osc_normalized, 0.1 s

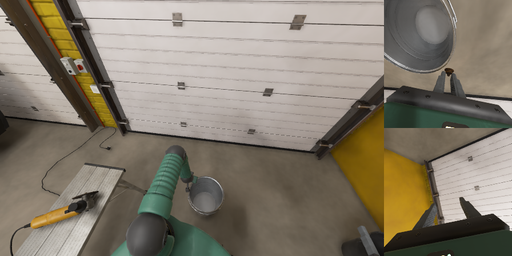R 631 -382 755, 93 30 -21, -31 95 -1, 68. L 478 418 328, 40 19 -90, -40 92 2, 16. Base. Head 43 45. Camera 93 56 1418, 52 48 -70, 68 -73 0

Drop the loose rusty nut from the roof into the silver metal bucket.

[0.000, 0.000, 0.000, 0.000, 0.000, 0.000, -0.23, 0.011, -0.119, -0.072, 0.003, 0.017, -0.039, 0.74, 0.000, 0.000, 0.000, 0.000, 0.000]
